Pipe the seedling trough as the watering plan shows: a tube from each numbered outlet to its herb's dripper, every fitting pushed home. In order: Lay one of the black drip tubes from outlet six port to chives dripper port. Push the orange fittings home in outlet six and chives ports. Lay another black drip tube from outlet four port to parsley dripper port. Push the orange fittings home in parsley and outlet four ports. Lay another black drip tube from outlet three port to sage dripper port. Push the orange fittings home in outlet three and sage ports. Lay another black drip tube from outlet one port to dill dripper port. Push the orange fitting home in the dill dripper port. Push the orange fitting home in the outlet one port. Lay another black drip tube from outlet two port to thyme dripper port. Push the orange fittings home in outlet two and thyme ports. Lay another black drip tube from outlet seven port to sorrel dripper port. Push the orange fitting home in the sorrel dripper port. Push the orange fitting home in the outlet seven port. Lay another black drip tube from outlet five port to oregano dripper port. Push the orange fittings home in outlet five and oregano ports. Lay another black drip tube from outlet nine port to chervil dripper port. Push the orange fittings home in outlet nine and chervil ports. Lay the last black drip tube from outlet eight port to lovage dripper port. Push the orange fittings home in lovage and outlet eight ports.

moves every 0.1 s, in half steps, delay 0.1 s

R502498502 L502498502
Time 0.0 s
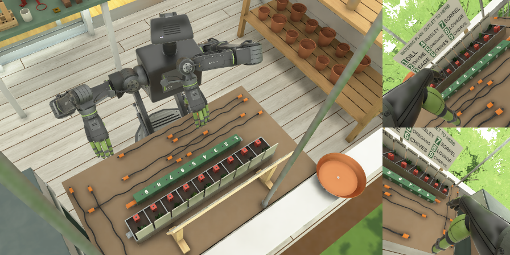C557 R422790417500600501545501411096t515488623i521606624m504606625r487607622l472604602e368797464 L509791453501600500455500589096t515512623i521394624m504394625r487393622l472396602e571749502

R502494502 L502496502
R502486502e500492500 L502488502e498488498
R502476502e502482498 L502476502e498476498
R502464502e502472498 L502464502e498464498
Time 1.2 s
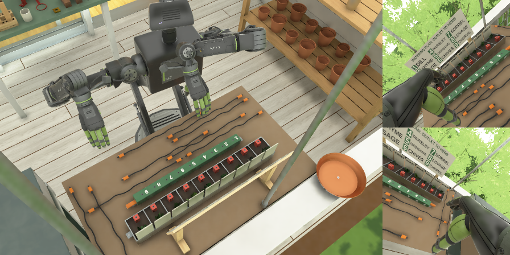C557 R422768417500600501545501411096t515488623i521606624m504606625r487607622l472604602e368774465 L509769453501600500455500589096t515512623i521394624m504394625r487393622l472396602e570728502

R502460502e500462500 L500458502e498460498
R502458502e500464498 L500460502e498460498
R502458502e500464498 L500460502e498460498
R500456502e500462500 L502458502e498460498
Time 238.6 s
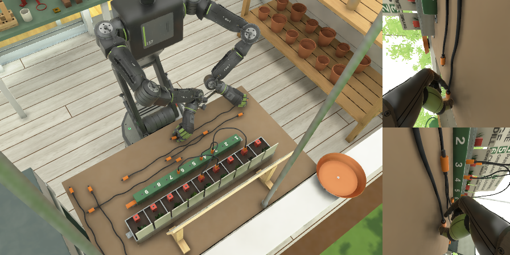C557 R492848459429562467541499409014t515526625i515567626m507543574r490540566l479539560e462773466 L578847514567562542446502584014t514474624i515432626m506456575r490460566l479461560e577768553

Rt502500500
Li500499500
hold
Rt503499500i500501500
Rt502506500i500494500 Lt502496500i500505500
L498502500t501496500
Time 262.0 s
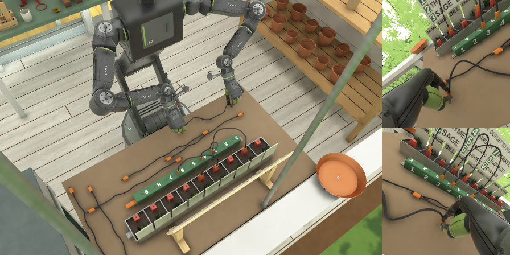C557 R498840464515599500544493410001t515535624i516558626m507545563r490544555l478542550e417767449 L559840502495599485440509579002t515465624i516442626m507455563r490458556l478458551e585766589

R505504505510506476500 L484500491484482521500
R505502505507504482500 L489500494486486515500
R501500504504502491500 L493500497493492507500
hold
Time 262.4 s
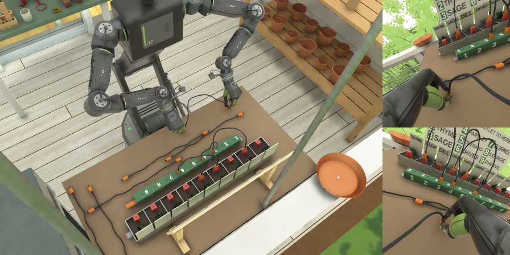C557 R499841465529596505539493408001t515535624i516558626m507545563r490544555l478542550e412770450 L556841500485596475430508571002t515465624i516442626m507455563r490458556l478458551e584769591

Rt500514495
hold
hold
R498498500
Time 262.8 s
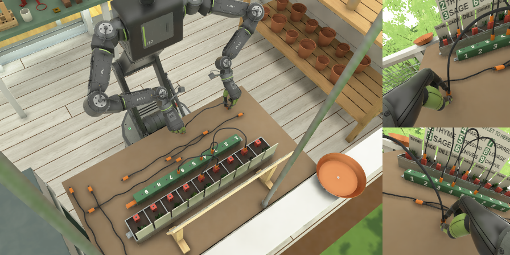C557 R499841465530595506539493408001t514536624i516559626m507545563r490544555l478542550e412770450 L556841499484595474429508570002t515465624i516442626m507455563r490458556l478458551e584769591

R500498500
hold
hold
hold
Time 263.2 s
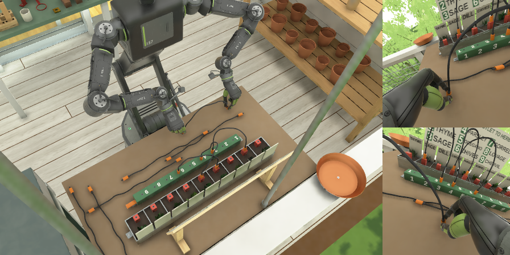C557 R500841465530595506539493408001t514536624i516559626m507545563r490544555l478542550e412770450 L556841499485595474429508570002t515465624i516442626m507455563r490458556l478458551e584769591

Rt502513496
hold
hold
R496490503502506491500 L492478481493488505500
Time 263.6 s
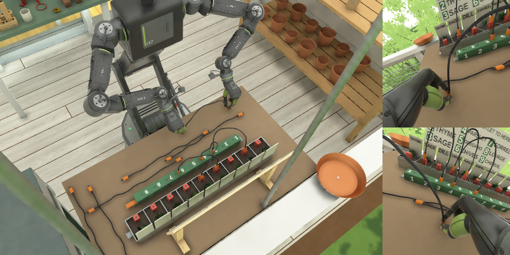C557 R500841465530595506539493408001t514536624i516558626m507545563r490544555l478542550e412770450 L556841499485595474429508570002t515465624i516442626m507455563r490458556l478458551e584769591

R494482503507510484500 L485460460486476511500e500504465
R492480501509512482500 L479456453484472513500
R492482501511512480500 L481456451484472513500
R494482503511512480500t503514495 L481460453484472515500
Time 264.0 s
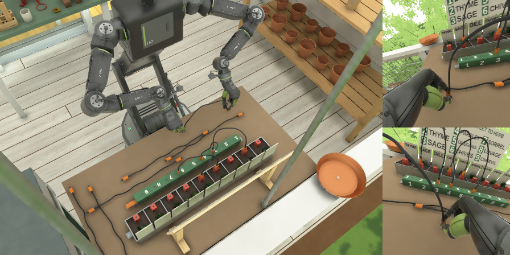C557 R499837466541591508531494405001t514536624i516558626m507545563r490544555l478542550e406772451 L553833491482591462418508557002t515465624i516442626m507455563r490458556l478458551e584771583

R496480503509512482500 L481460451484474513500
R498480500507510484500 L481460440488478510500
R500480498506508487500e488496500 L479460429489480508500e484506424
R499480496506506489500 L479460416491484508500e478502415
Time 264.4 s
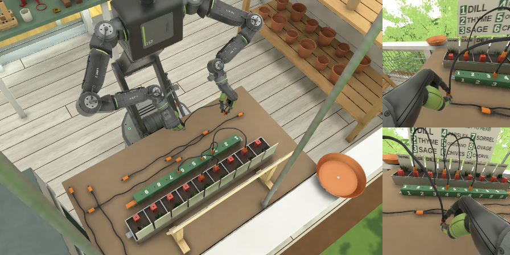C557 R499833466553584510523497403001t515536624i516559626m507545563r490544555l478542550e402773452 L548824478482584450408504540002t515465624i516442626m507455563r490458556l478458551e581774569

R501480496504506491500 L480462412491486506500e475500417
R503482495504506491500 L481466410491486506500
R505484493504506491500 L486472411493486505500t503482493i503518493
R512486488503504493500 L496482421494492503500t503484494i503517494r500499499
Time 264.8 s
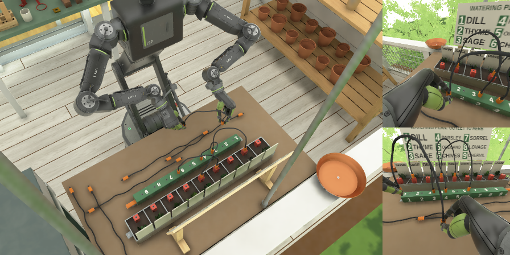C557 R500829464558580510519499402001t515536624i516559626m507545563r490544555l478542550e401773452 L545817460483580443405502530002t515465624i516442626m507455563r490458556l478458551e576774556

R519488482 L504490432t503481493i503520493
R525490479 L514498441498498500500t503478491i504522491e479492461
R526494477 L518502442t504476490i505525489
R526496477 L518504444500500500500t504473488i506528487
